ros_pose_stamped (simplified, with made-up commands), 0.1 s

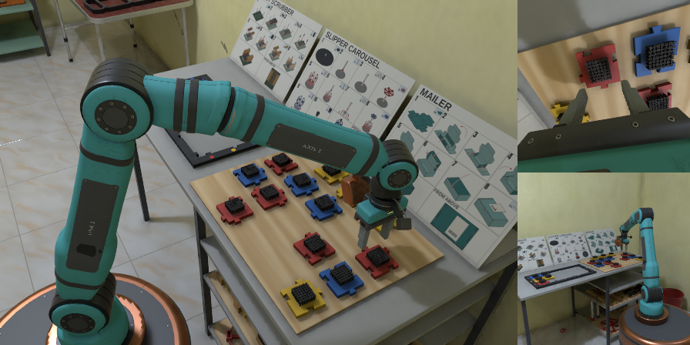R 629 -423 75, 0 1 -100, -98 20 0, 58. Camera -84 -807 893, 52 58 -63, 76 -66 2
pose: {position: {x: 0.6292, y: -0.4228, z: 0.0746}, orientation: {x: -0.634, y: 0.773, z: 0.004, w: 0.005}}
gripper: {position: 0.0582}

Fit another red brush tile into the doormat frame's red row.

pose: {position: {x: 0.6272, y: -0.4473, z: 0.0667}, orientation: {x: -0.634, y: 0.773, z: 0.002, w: 0.002}}
